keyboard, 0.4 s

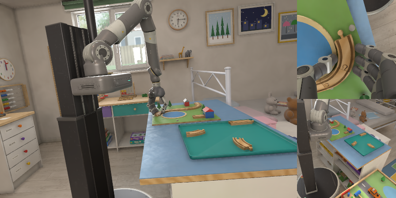R 43 305 1256, 1 100 0, -88 0 48, 40, tips 0 -33 176, 30 27 178, 0 31 178, -30 27 178. Base. Camera 1121, -2 17 99, 100 10 0

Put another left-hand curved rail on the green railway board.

> d1 r24 s5 e1 z10 thumb 0 -2 0 index 0 7 0 middle 0 2 0 ring 0 6 0
